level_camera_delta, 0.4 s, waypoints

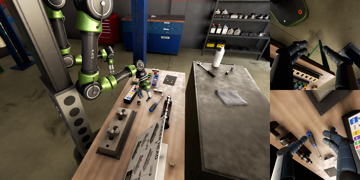R 52 662 743, 0 100 0, -66 -1 75, 42, tips 0 -30 146, 12 29 147, -12 29 147. L -249 696 1194, 0 100 0, -25 0 97, 41, tips 0 30 146, 12 -29 147, -12 -29 147. Base. Camera 1599, -2 62 79, 100 2 0

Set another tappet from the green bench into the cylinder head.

R571499437499585500501t500500500i500499500m500500500 L500500500500500500501t500500500i500500500m500500500 B500500500
